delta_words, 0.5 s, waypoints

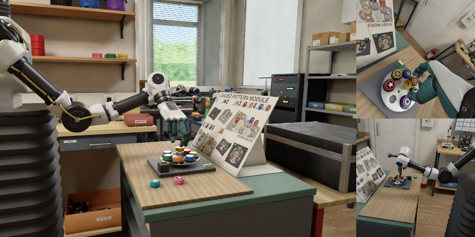R 1 206 885, 2 100 2, 56 0 -83, 48, tips 15 16 125, 24 79 126, 6 79 125, -10 40 66, -21 39 60. Base. Camera 317, 0 14 99, 100 -1 0

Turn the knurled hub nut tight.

R left 70 up 30 near 80 tipaway 9 tipright 13 open 22t500489500i500511500m500511500r500500500l501500499 B500500500
